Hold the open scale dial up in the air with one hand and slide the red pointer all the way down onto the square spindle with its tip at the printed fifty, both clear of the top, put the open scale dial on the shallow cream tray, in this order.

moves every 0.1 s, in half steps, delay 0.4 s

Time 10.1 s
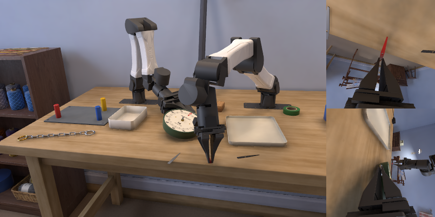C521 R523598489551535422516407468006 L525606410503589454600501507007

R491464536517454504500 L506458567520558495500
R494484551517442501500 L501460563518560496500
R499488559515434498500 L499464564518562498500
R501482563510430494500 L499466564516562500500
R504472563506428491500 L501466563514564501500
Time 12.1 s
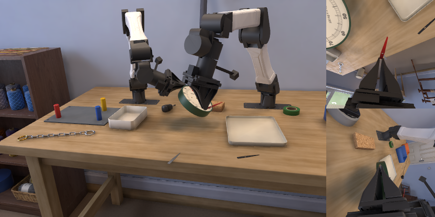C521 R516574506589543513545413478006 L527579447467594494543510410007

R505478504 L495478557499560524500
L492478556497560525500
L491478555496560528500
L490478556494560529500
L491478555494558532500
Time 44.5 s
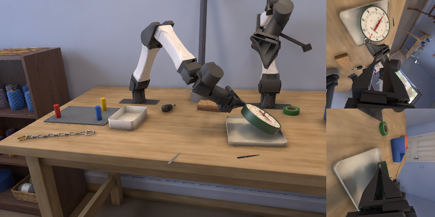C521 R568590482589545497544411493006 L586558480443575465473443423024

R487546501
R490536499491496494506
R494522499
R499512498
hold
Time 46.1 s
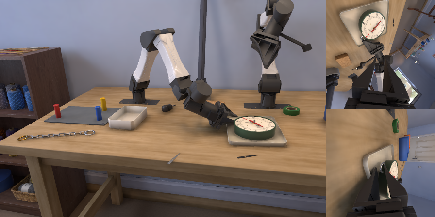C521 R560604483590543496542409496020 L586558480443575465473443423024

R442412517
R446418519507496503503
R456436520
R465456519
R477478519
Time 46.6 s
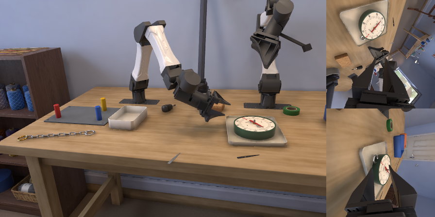C521 R551592481591541493541409499042 L586558480443575465473443423024

hold
hold
R496496509502496499500
hold
hold
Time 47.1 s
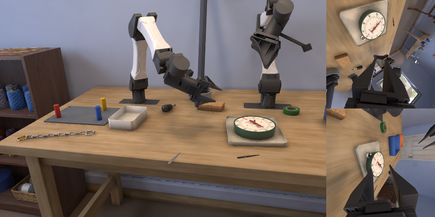C521 R544579482591542494542409498045 L586558480443575465473443423024

hold
hold
hold
hold
hold
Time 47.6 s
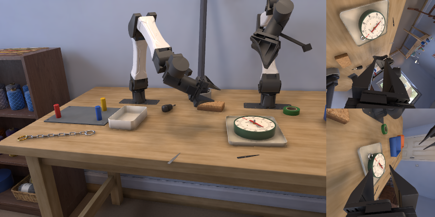C521 R543579483590543496543410497045 L586558480443575465473443423024

hold
hold
hold
hold
hold
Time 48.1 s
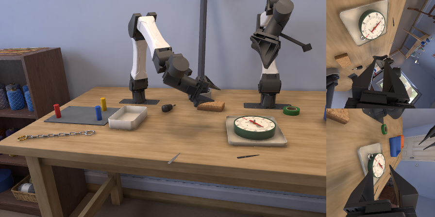C521 R543579483590543496543410497045 L586558480443575465473443423024

done
